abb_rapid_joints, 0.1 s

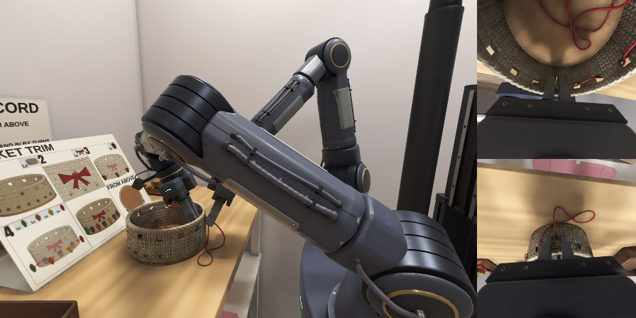R joints -59 26 -27 120 -32 28 47, 412 -26 72, 41 8 -91, -19 98 0, 17. L joints -7 58 36 68 -27 92 -122, 455 -17 71, -42 -8 -90, 18 -98 0, 7. Torso joints 402. Base. Camera 213 520 347, 22 -95 -20, -97 -23 1
T_ROB_R: MoveAbsJ [-59.2,25.6,-27.2,120.0,-31.6,28.3,47.3], vmax, fine, tool0;
T_ROB_R: g_MoveTo 16.8;
T_ROB_L: MoveAbsJ [-6.8,57.8,36.1,67.9,-26.6,92.2,-122.4], vmax, fine, tool0;
T_ROB_L: g_MoveTo 6.8;
Set_torso [402.0];
Set_base [0.0,0.0,0.0];

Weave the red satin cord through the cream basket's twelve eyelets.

T_ROB_R: MoveAbsJ [-60.5,22.3,-26.8,119.5,-31.3,32.3,46.7], vmax, fine, tool0;
T_ROB_L: MoveAbsJ [-7.0,58.9,35.7,65.2,-27.0,93.5,-123.5], vmax, fine, tool0;
T_ROB_L: g_MoveTo 0.0;
Set_base [0.2,-0.2,0.0];
